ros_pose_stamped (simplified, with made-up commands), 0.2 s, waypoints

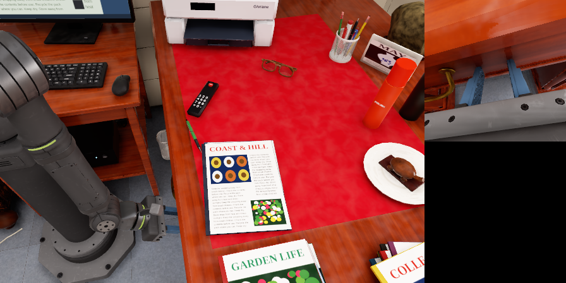R 490 -325 27, 82 0 -58, 0 -100 0, 40. Camera 508 -690 838, 12 61 -78, 98 -20 -1
pose: {position: {x: 0.4905, y: -0.3249, z: 0.0267}, orientation: {x: 0.888, y: 0.000, z: 0.459, w: 0.000}}
gripper: {position: 0.0400}

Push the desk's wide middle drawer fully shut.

pose: {position: {x: 0.4975, y: -0.3253, z: 0.0277}, orientation: {x: 0.886, y: 0.000, z: 0.463, w: 0.001}}
gripper: {position: 0.0402}
